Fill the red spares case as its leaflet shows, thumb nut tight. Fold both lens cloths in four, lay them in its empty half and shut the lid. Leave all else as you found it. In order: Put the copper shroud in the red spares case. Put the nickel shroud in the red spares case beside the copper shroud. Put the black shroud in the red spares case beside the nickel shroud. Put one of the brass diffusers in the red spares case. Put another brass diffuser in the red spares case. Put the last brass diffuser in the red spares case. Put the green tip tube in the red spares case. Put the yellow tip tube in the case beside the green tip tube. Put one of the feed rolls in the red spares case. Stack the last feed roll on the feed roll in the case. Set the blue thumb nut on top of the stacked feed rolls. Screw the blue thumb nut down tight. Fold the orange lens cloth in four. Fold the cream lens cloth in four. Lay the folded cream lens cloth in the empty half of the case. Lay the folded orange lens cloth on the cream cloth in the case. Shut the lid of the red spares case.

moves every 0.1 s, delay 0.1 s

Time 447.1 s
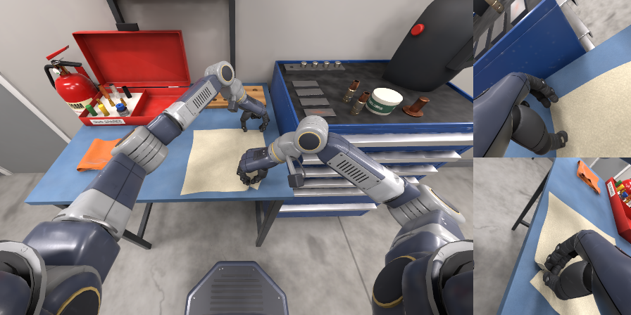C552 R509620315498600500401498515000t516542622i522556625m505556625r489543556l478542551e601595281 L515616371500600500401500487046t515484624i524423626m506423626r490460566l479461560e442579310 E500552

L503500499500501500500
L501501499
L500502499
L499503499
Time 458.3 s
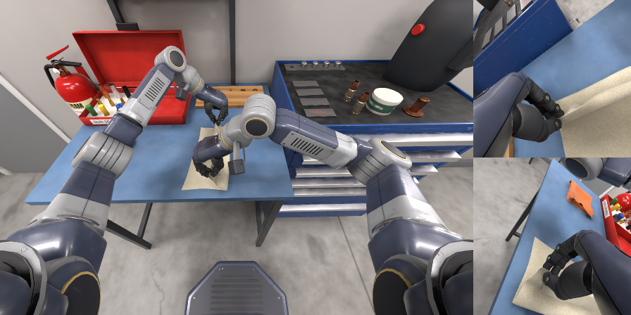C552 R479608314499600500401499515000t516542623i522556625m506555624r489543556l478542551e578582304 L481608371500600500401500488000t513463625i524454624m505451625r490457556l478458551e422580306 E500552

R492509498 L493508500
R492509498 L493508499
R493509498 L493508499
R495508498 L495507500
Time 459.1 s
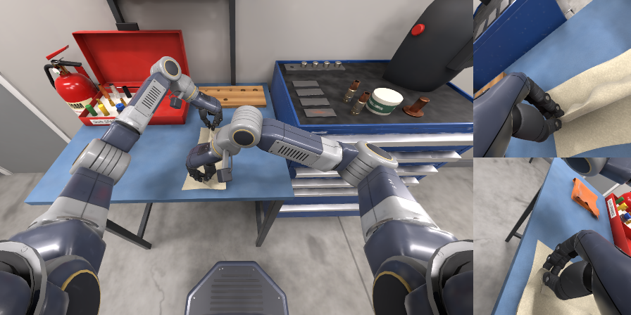C552 R474614314499600500401499515000t516542623i522556625m506555624r489543556l478542551e574585304 L475615371500600500401500488000t513463625i524454624m505451625r490457556l478458551e420583304 E500552

R497505498 L497505499t505470487e498499500
R496503498t502515493i499491496m500493496r500499502l500499501e497498502 L496503500t504478491i497506497m500507495r500501502l500501501
R495501498t500501499i501499499m500501499r500499503l501497503 L495500500t503493497i500494500m501496499r500501503l500501503
R496500498t499492502i501505500m501506501r501498508l501498507 L496500500t502504500i501486502m501488501r500502508l501503506
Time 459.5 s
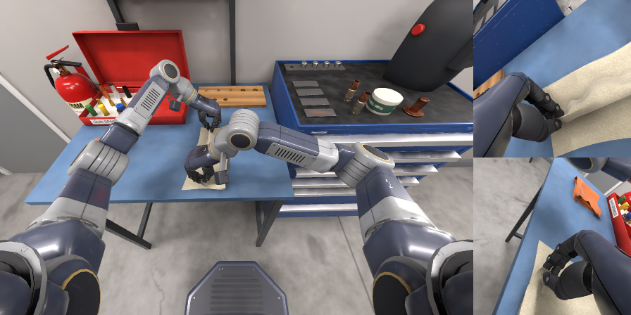C552 R472616314499600500401499515000t516541622i522556625m506555624r490542557l478541552e573585305 L474617372500600500401500488000t513463624i524453625m505451625r490457557l478459552e419584303 E500552

Rt499490502i501505500m501507502r500499505 Lt502501500i500490501m501494501r500501505l501502507
R498500500t499483502i501512501m500513502 L498500499t501511501i499485500m501488501
R496500500t500489501m500509501r500500502l500500502 L496499499t500511501i499488500m500489500r500500502
Lt500510500i500491500
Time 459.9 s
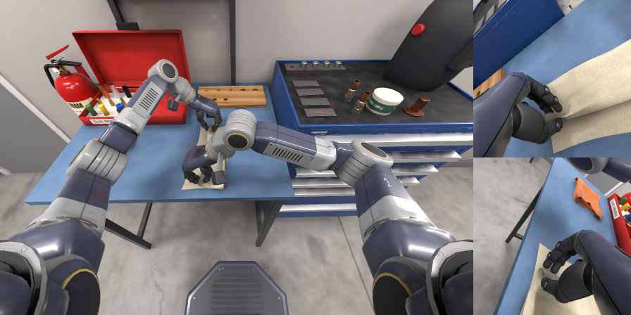C552 R470616314499600500401499515016t515531624i524562625m507563625r490541563l478539558e572585305 L473617372500600500401500488009t515465624i524440626m506441626r490459563l479461558e418583303 E500552

Rr500500502 Lt500502500i500499500m500498500r500500502l500500501
R498499499t500494500i500506500m500506500r500500502 L498500499t500507500i500494500m500493500r500501502
R496499499 L496500499t500507500
hold
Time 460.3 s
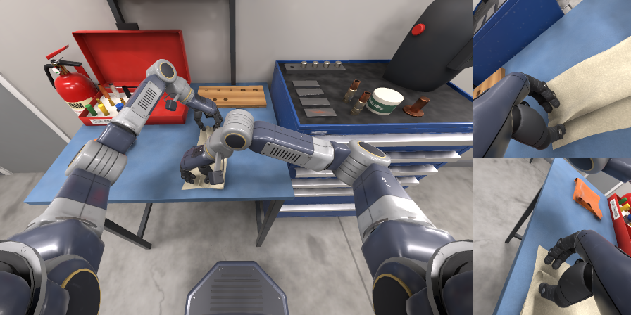C552 R469616314499600500401499515030t515524625i524569625m506570626r490541565l478539559e571585306 L471617372500600500401500488027t515474625i523432626m506432625r490459565l479461560e418583303 E500552

hold
hold
hold
hold
hold
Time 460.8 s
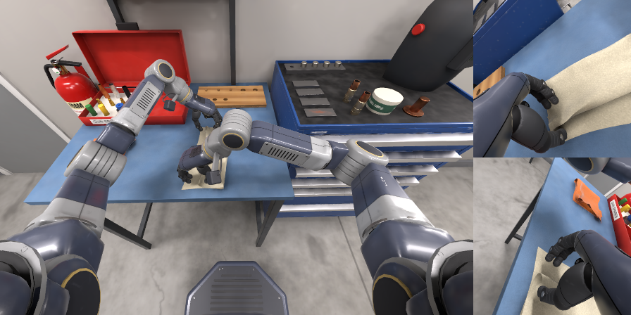C552 R468616314499600500401499515039t515520625i524574625m506574626r490541566l478539559e570585306 L470617372500600500401500488040t515481624i523426626m506426625r490460566l479461560e418583303 E500552

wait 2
R501500499 L501498499
hold
L501499498
R501499499
hold
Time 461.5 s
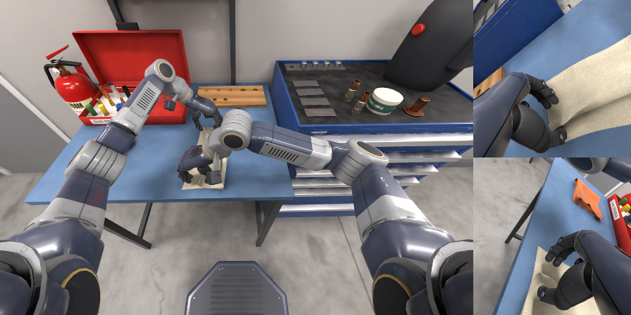C552 R469616314499600500401499515039t515520625i524574625m506574626r490541566l478539559e570585306 L471616372500600500401500488040t515481624i523426626m506426625r490460566l479461560e418583303 E500552

hold
R501501502 L501500497
R502502504 L501502494
R502503505 L501502493
R502503505 L501502493
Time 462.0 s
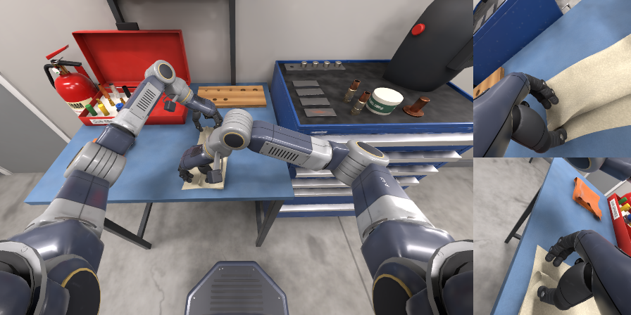C552 R469617315499600500401499514039t515520625i524574625m506574626r490541566l478539559e571586305 L471617371500600500401500488040t515481624i523426626m506426625r490460566l479461560e417585302 E500552

R502502505 L501502493
R501502504 L501502493
R498501503 L498501496
R494500501 L495500498
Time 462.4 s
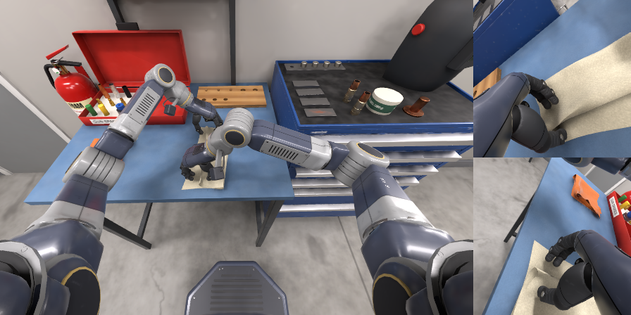C552 R469618318499600500401499515039t515520625i524574625m506574626r490541566l478539559e570586305 L471618368500600500401500488040t515481624i523426626m506426625r490460566l479461560e415587300 E500552

R492499500 L494499499
R492500499 L494499499
R493500499 L494499500
R493499500 L494499500
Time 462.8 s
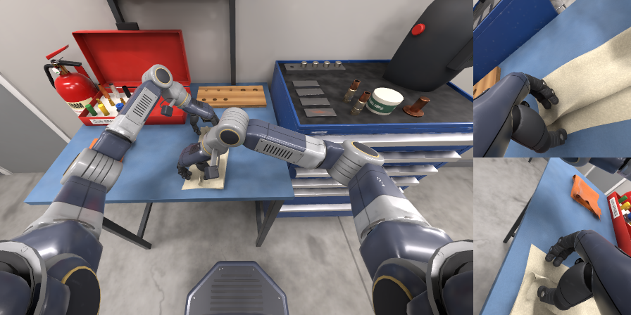C552 R466618318499600500401499514039t515520625i524574625m506574626r490541566l478539559e567586306 L468618368500600500401500488040t515481624i523426626m506426625r490460566l479461560e414587300 E500552

R493499500 L494499499
R492499499 L494499499
R492499499 L494499499
R493499499 L494499499
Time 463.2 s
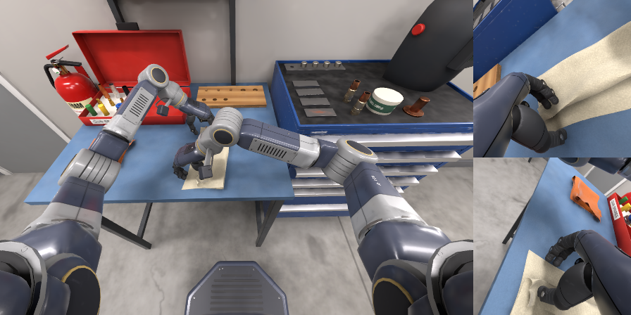C552 R463618318499600500401499515039t515520625i524574625m506574626r490541566l478539559e565585307 L466618368500600500401500488040t515481624i523426626m506426625r490460566l479461560e414587299 E500552

R493500500 L494499500
R493500500e494496502 L494499500
R492499499 L494499499
R493499499 L494500499
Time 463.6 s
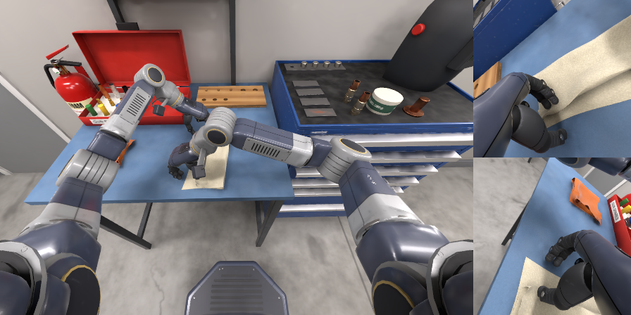C552 R459619319499600500401499515039t515520625i524574625m506574626r490541566l478539559e561584308 L462618369500600500401500488040t515481624i523426626m506426625r490460566l479461560e412587299 E500552

R493500500 L494500499
R493500500 L494499500
R493499500 L494499500
R493499499 L494499499
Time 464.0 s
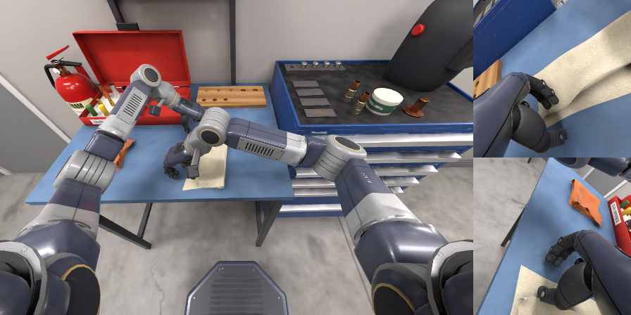C552 R456619319499600500401499515039t515520625i524574625m506574626r490541566l478539559e558584309 L460619369500600500401501488040t515481624i523426626m506426625r490460566l479461560e412587299 E500552

R492499499 L494499499
R493499500 L494499499
R493497500 L494497499
R494494499 L494494500
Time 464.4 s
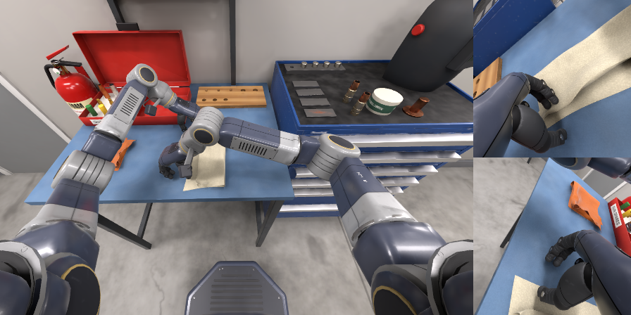C552 R453619319499600500401499515039t515520625i524574625m506574626r490541566l478539559e555583309 L457619369500600500401500488040t515481624i523426626m506426625r490460566l479461560e411586298 E500552

R494492499 L494492500
R495492499 L494492499e496492501
R497495499
hold
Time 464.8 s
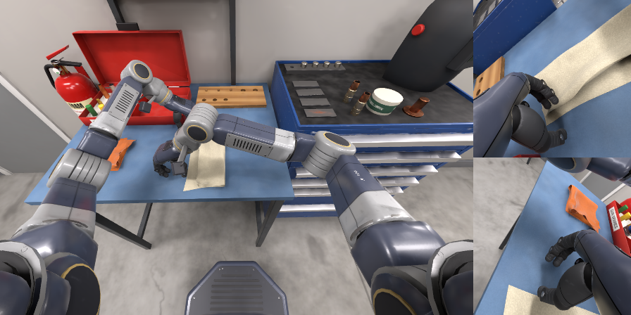C552 R450616319499600500401499515039t515520625i524574625m506574626r490541566l478539559e552581310 L454616369500600500401500488040t515481624i523426626m506426625r490460566l479461560e409584298 E500552

hold
L501499499
hold
hold
R506494499t500507500i500495500m500494500 L506494497t500494500i500506500m500505500
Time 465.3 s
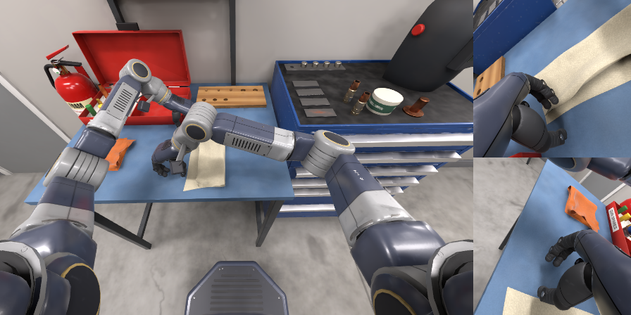C552 R449615319499600500401499515039t515520625i524574625m506574626r490541566l478539559e552581310 L454616369500600500401500488040t515481624i523426626m506426625r490460566l479461560e409584298 E500552

R512489500 L511490494
R519491500500497500500i500495500m500494500e516497500 L515493493t500494500i500506500m500505500
R525497501500495500500t500504499m500498499e522501498 L516498492500501500500m500502499
R528501501500494499500t501509498i499495499m500496498r500500498l501500499e522503497 L517501492t501490498i500506499m500505499r500500498l500499498
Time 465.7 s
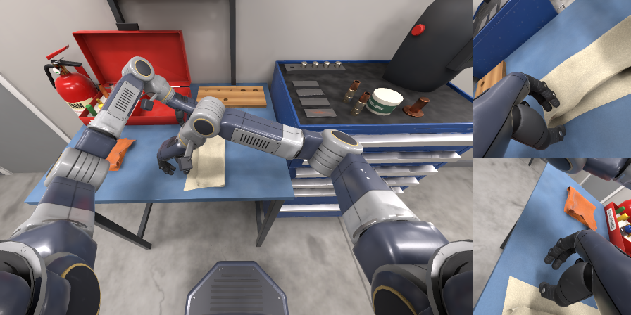C552 R457613320499600500401499511026t515527624i524568625m506568626r490541566l478539559e558581310 L459613367500600500401500489027t515474624i523433626m506431625r490460566l479461560e410584298 E500552

R528502500500493499500t501500500i500499500m500499500r500499500l501500500 L516501492500501500500t500497499i500502499m500502499r499500500l500499500
R528501500500493499500t500498500 L516501492t500501500i500499500m500501501
R528501501500494499500r500500501l500500501 L516500492500501500500m500499501r500500501l500500501
R527501501500494499500 L516500493
